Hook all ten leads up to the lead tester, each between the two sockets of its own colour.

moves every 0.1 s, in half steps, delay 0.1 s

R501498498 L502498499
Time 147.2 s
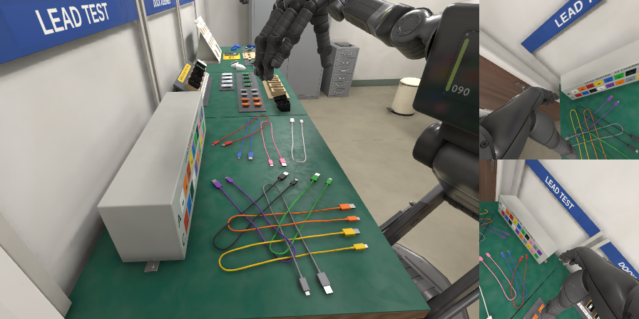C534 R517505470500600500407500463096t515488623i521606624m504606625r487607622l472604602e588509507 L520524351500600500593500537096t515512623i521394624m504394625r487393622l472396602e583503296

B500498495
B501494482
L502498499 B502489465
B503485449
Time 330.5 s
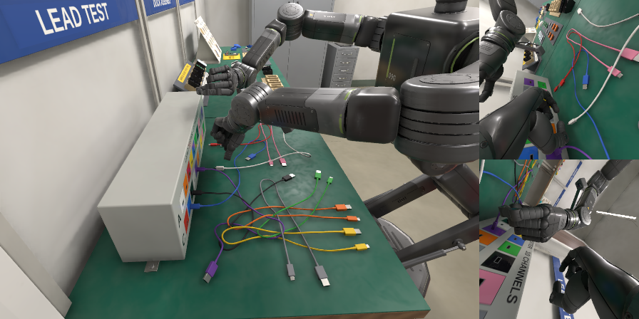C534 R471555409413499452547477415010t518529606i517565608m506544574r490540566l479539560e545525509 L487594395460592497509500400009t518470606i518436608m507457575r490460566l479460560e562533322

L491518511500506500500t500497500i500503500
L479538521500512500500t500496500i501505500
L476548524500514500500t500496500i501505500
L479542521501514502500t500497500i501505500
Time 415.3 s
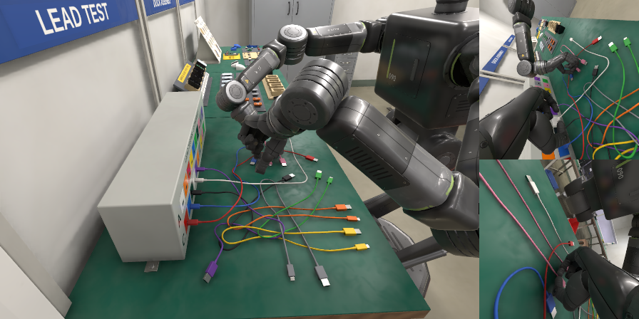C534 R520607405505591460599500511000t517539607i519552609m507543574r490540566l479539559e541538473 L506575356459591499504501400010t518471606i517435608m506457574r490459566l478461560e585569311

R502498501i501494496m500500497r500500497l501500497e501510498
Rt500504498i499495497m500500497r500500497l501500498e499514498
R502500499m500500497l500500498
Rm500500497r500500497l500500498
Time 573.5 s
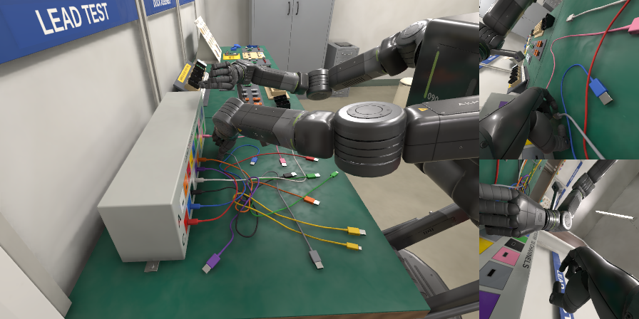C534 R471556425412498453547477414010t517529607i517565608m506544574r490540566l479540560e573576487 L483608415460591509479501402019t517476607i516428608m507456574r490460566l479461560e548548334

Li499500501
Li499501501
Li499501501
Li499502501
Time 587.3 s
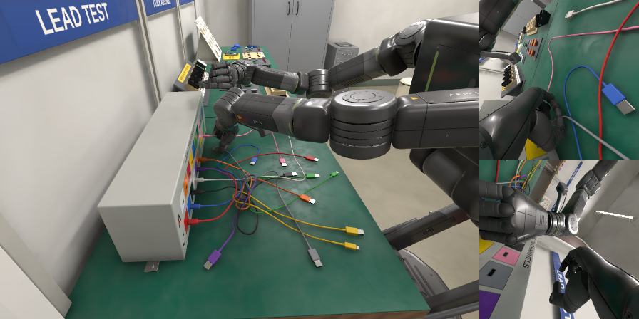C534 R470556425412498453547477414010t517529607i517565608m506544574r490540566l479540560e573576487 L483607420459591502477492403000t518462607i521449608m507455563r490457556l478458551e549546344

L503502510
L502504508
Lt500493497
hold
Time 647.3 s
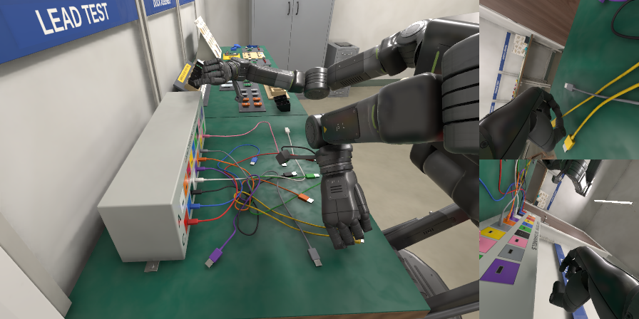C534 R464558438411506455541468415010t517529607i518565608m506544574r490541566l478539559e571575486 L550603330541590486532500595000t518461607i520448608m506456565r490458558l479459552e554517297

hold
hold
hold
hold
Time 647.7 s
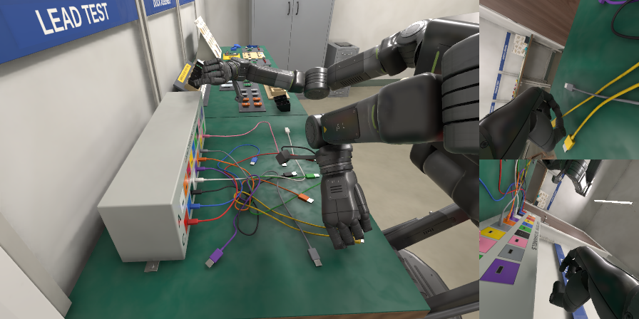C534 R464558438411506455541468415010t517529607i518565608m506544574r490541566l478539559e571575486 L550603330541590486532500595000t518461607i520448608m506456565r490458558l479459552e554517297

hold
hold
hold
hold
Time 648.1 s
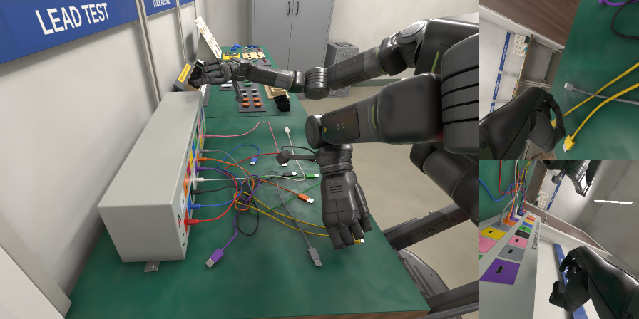C534 R464558438411506455541468415010t517529607i518565608m506544574r490541566l478539559e571575486 L550603330541590486532500595000t518461607i520448608m506456565r490458558l479459552e554517297

L497492509500508500500t500494496i500505497m500500501r500500501
L492484521500518500500t501489493i501509494l500500501
L488474535500528500500t503484490i503513491r500499500
L486472542501534502500i503514490m500500499r500499499l500500499
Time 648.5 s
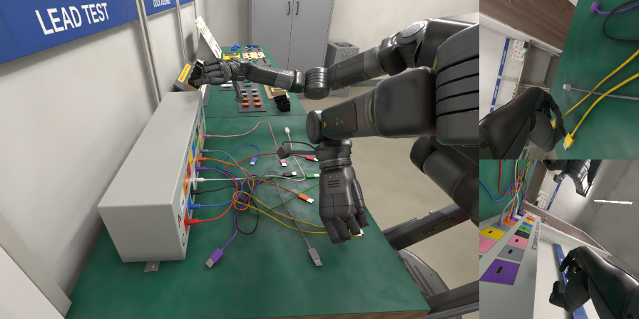C534 R464558438411506455541468415010t517529607i518565608m506544574r490541566l478539559e571575486 L549601332540590482539500592000t517461607i520449608m506456566r490458559l478459553e554516299

L483470547502536501500m500499498r500499498l500499498e494472542
L483470549502538501500t502484490
L483468547502538499500m500500498
L485470546500538500500m500500499r500499499
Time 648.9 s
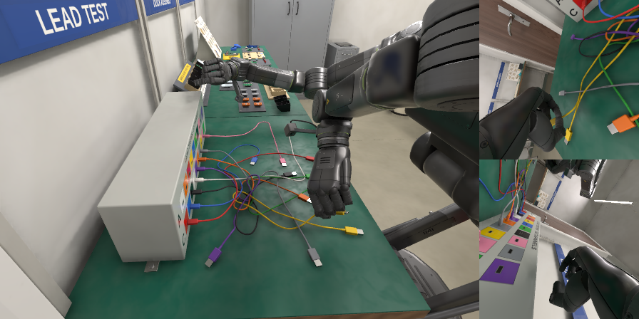C534 R464558438411506455541468415010t517529607i518565608m506544574r490541566l478539559e571575486 L545596342534590474561500579000t517461607i519449608m507455564r490457557l478458551e552511307

L483468547501538502500
L483468547502538501500
L483468547502536501500
L482470545502536501500
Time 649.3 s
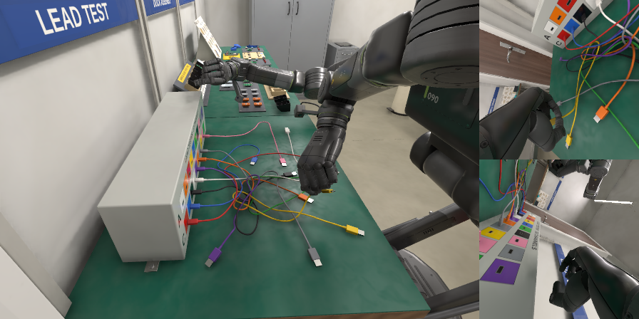C534 R464558438411506455541468415010t517529607i518565608m506544574r490541566l478539559e571575486 L541590351526591466579500561000t517461607i519449608m507455563r490457556l478458551e552507313

L482470545502536501500
L483468547501538502500t503483489
L483468547501538502500
L483468547500538500500e507476517
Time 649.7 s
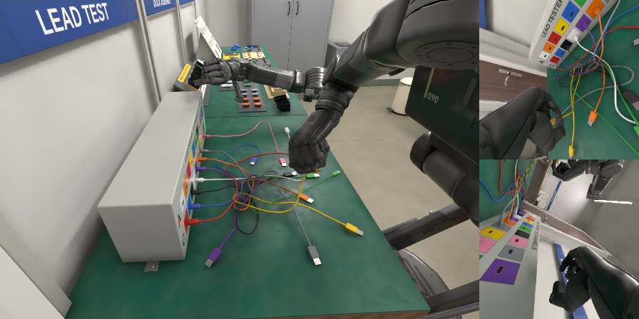C534 R464558438411506455541468415010t517529607i518565608m506544574r490541566l478539559e571575486 L537584361516591461592500539000t517461607i519449608m507455563r490457556l478458551e553503318

L483470547502538499500e508476514
L483468547502538501500
L482472545502536501500
L480474546502536501500
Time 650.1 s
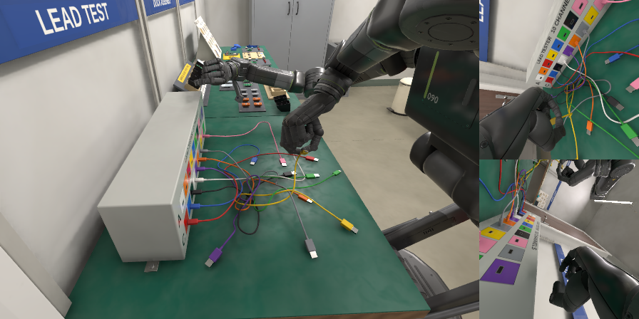C534 R464558438411506455541468415010t517529607i518565608m506544574r490541566l478539559e571575486 L532578370506591459599500513000t517461607i519449608m507455563r490457556l478458551e554499321

L479484542502536501500
L478494538501534502500
L477502536500532500500
L477508536500532500500
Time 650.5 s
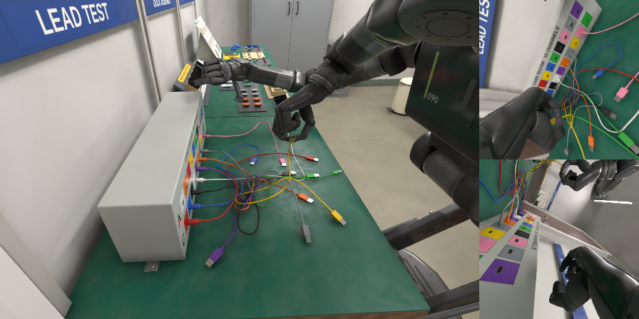C534 R464558438411506455541468415010t517529607i518565608m506544574r490541566l478539559e571575486 L527576379495591459599500489000t517461607i519449608m507455563r490457556l478458551e555498322

L477510534502532499500
L477510534502534501500
L474508533502532501500e497508503
L474510533500532500500
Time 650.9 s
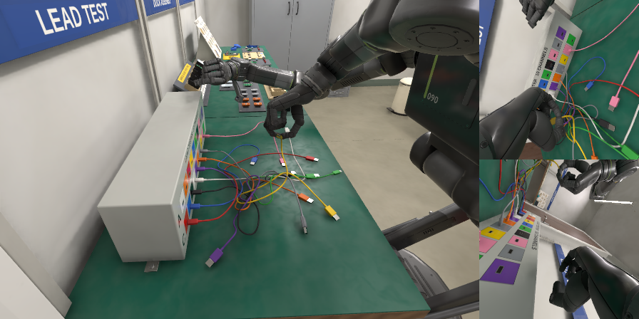C534 R464558438411506455541468415010t517529607i518565608m506544574r490541566l478539559e571575486 L522578386486591462594500467000t517461607i519449608m507455563r490457556l478458551e553501323

L477510534500532500500
L477510536500532500500
L477508536502532501500
L475508535502534501500
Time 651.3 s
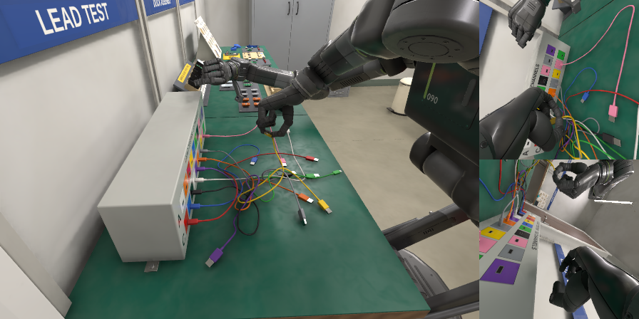C534 R464558438411506455541468415010t517529607i518565608m506544574r490541566l478539559e571575486 L516580394479591465585500448000t517461607i519449608m507455563r490457556l478458551e552503324

L475510535502534501500
L475510535500532500500t503482488i504516489
L477510534500532500500t503479485i504518486e494514508
L477508534502532499500t504476482i505521483
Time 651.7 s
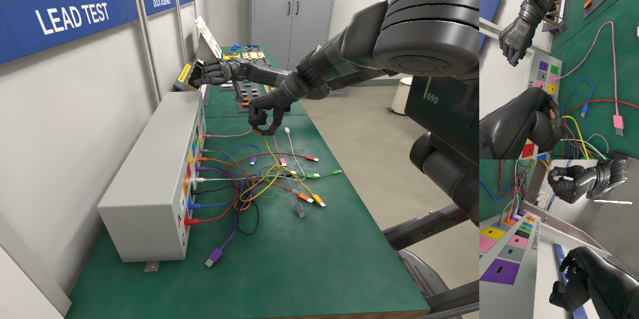C534 R464558438411506455541468415010t517529607i518565608m506544574r490541566l478539559e571575486 L511583401471591471571500430000t517461607i519449608m507455563r490457556l478458551e551507324

L475508535502532501500t505473479i506523480
L475510535502532501500t506471476i507525477
L475508535501532502500t506469472i507527473
L477508534500532500500
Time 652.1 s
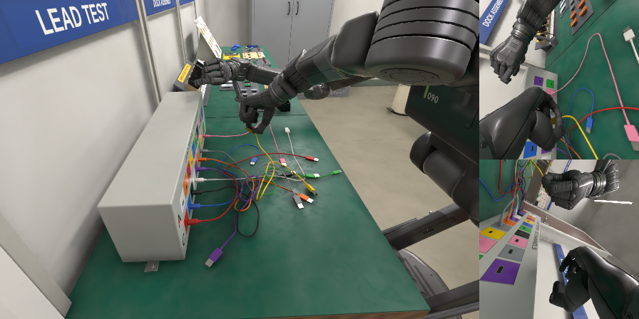C534 R464558438411506455541468415010t517529607i518565608m506544574r490541566l478539559e571575486 L505585409465591478554500416000t517460607i519449608m507455563r490457556l478458551e550511326

L477510534500534500500
L477510534502534499500
L477510534502532499500t507470471i508528472
L475508535501532502500
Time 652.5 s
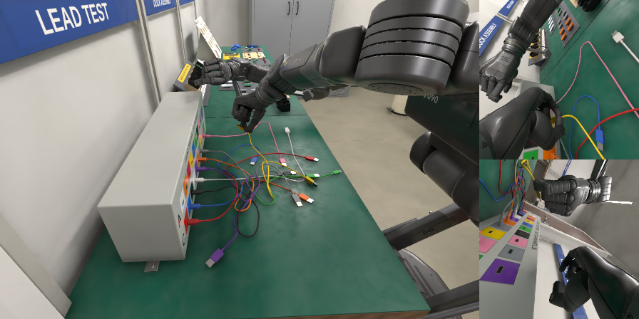C534 R464558438411506455541468415010t517529607i518565608m506544574r490541566l478539559e571575486 L500587417462592487533500406000t517459608i519448608m507455563r490457556l478458551e549515329

L476508537501534502500e491558519
L474508533501532502500e491574517
L468520518501528504500e493580512
L464528505500522506500e497574511
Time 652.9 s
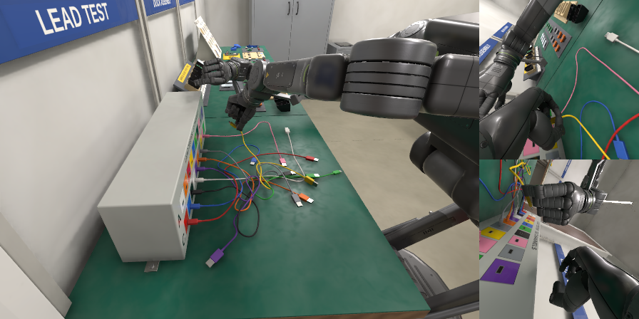C534 R464558438411506455541468415010t517529607i518565608m506544574r490541566l478539559e571575486 L494590424460591495512500401000t517459608i519448608m507455563r490457556l478458551e547525332

L474522495e500552506
L491508497e501524504
L501496498501502502500t506471473i507527474e501504502
Lt505474477i506525478m500499498r500500498l500499499
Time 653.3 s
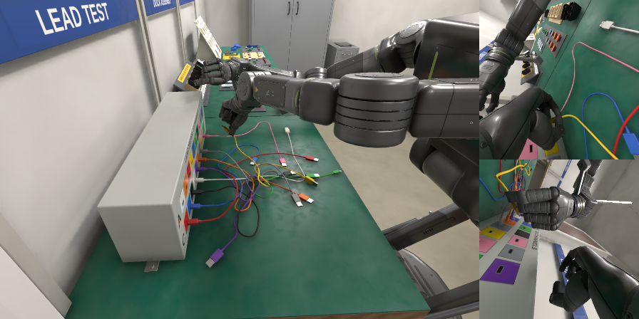C534 R464558438411506455541468415010t517529607i518565608m506544574r490541566l478539559e571575486 L489594424457590498505500400000t517459608i519448608m507455563r490457556l478458551e547535334

Lt504477481i505522482m500499497r500499498l500499498
Lt503481486i504519486
Lt503483488i504516488m500500499
L501498498m500501501l501501501
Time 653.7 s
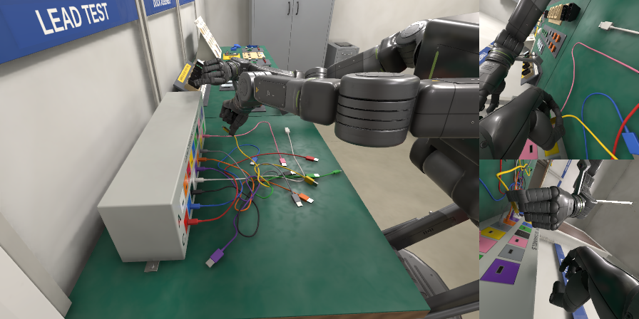C534 R464558438411506455541468415010t517529607i518565608m506544574r490541566l478539559e571575486 L490594424457590499504500400000t517459608i519448609m507454560r490456554l477457549e547535333

L491510490501500502500m500501502r500500501e501522502
L475526478500500506500i504516488e503548495
L466534471498500509500e504560493
L469530474500500508500r499501500e505548494
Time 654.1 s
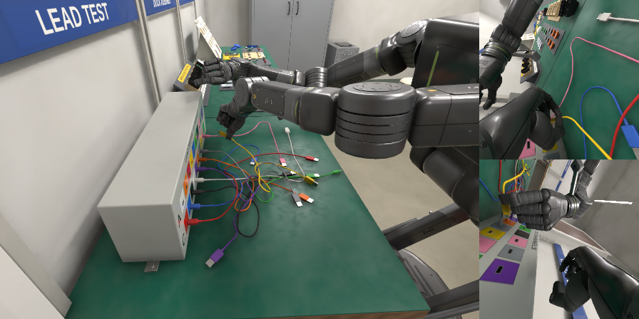C534 R465558438411506455541468415010t517529607i518565608m506544574r490541566l478539559e571575486 L486597422455589498504500400000t517460608i519448609m507455562r490456555l478458550e547539333

L480518483
hold
hold
hold
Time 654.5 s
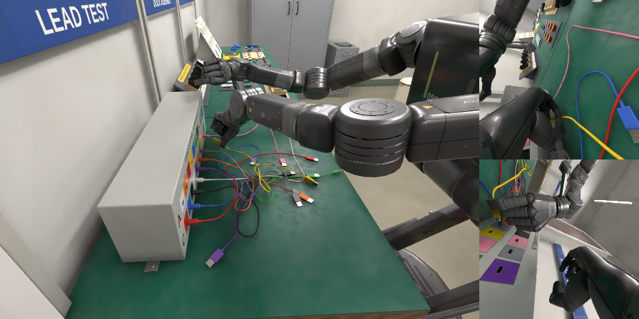C534 R464558438411506455541468415010t517529607i518565608m506544574r490541566l478539559e571575486 L482601419453588499504501400000t517460608i519448609m507455562r489457555l478458550e547546332

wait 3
L504496499
hold
L503496497
hold
hold
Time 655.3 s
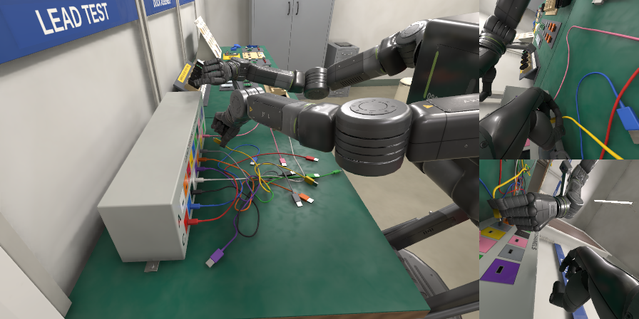C534 R464558438411506455541468415010t517529607i518565608m506544574r490541566l478539559e571575486 L483600419453588499504501400000t517460608i519448609m507455562r489457555l478458550e547545332

hold
hold
hold
hold
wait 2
